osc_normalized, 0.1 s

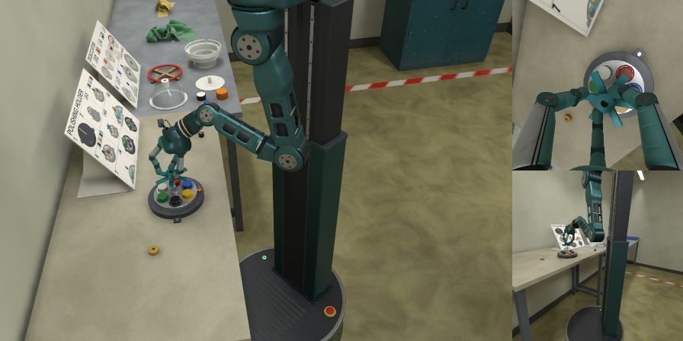R 280 -226 127, 32 -20 -93, -77 51 -38, 35, tips 0 -24 152, 23 13 153, -22 13 153. Base. Camera 761 757 1018, -50 -57 -65, -73 68 -4

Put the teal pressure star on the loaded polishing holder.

[0.000, 0.000, -0.041, 0.000, 0.000, 0.000, 0.73, 0.000, 0.000, 0.000, 0.000, 0.000, 0.000, 0.001, -0.007, -0.001, 0.000, 0.000, 0.000]
